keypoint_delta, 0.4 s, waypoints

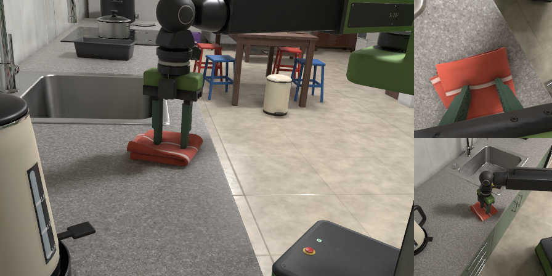R -55 324 816, 0 100 0, 97 0 -24, 46. Camera 1261, 2 36 93, 100 -6 0

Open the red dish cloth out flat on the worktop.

R499500526512500517487500482
